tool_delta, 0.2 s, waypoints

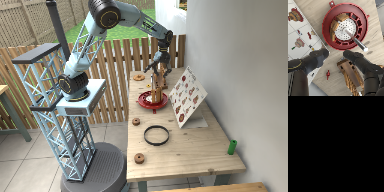R 92 562 1150, -8 100 5, -87 -9 48, 31, tips 0 -28 176, 30 117 163, 0 26 178, -30 121 161. Base. Camera 829, -3 54 84, 100 6 0

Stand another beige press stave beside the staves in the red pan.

R464513490500498526501t500499500i500506495m500500499r500502498 B500500500
